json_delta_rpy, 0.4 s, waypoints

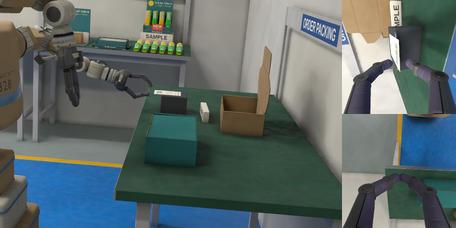R 369 -267 998, 21 0 -98, 0 100 0, 0, tips 0 -6 145, 0 7 146. L 515 557 864, 96 1 -27, -27 0 -96, 24, tips 0 21 146, 0 -20 147. Base. Camera 640 -1629 1347, -1 97 -26, 100 3 8

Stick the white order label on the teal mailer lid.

{"right": {"position": {"x": 0.1, "y": -0.1, "z": -0.4}, "rotation": {"roll": 0.1, "pitch": 0.0, "yaw": 0.0}, "thumb": {"thumb_x": 0.0, "thumb_y": 1.3, "thumb_z": -0.5}, "index": {"index_x": 0.0, "index_y": -3.5, "index_z": -1.6}}, "left": {"position": {"x": 27.8, "y": -1.0, "z": -6.6}, "rotation": {"roll": -0.2, "pitch": -0.5, "yaw": 0.2}, "thumb": {"thumb_x": 0.0, "thumb_y": -0.1, "thumb_z": 0.0}, "index": {"index_x": 0.0, "index_y": -0.3, "index_z": 0.1}}, "base": {"forward": -0.1, "left": 0.0, "turn_left": 0.0}}
